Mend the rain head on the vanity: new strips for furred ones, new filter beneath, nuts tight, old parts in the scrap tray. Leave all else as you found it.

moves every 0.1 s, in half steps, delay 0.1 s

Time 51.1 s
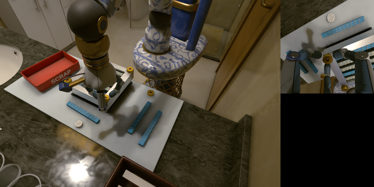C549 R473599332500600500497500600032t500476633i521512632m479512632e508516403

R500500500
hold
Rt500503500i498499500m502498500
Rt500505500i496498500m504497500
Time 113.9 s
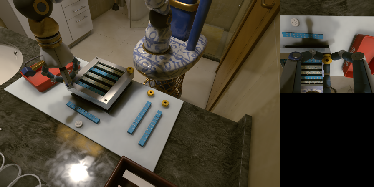C549 R439599351499600500437500578022t500481632i515510632m482509632e491517411

R500500500502384501500i496496497m505499497
R500500500500386500500
R500498500500386500500
R500498500500384500500m505499498
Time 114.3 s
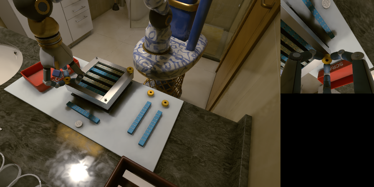C549 R439599350499600500400499505021t500481632i515509632m483509632e488517413

R500500500502384501500
R500498500501386502500
R500498500499386502500
R500500500500384500500e476506518
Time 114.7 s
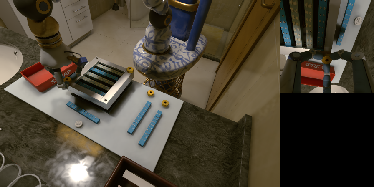C549 R440599350499600499438499421021t500481632i515508632m483509632e484518417

R500500500502384501500
R500500500502386501500
R500500500502386501500
R500500500500384500500
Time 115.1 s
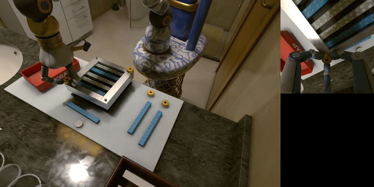C549 R440599350500600500518500402021t500481632i516508632m484509632e480519420

R500500500500384500500
R500500500501386502500
R498500499501386502500
R500500500500386500500e474514515
